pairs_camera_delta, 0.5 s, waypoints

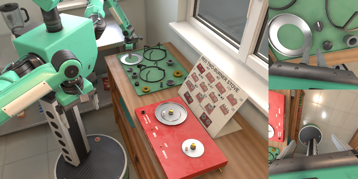R -181 87 797, 6 76 65, -73 48 -49, 110. L -30 -256 1780, 6 77 64, -5 64 -76, 20. Base. Camera 1055, -6 -76 -65

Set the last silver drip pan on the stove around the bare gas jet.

R: position x=+1 y=-1 z=+0 | L: position x=+2 y=+54 z=+54 rotation rx=+1.1 ry=+0.1 rz=+0.3 | base forward=+0 left=+0 turn_left=+0.0
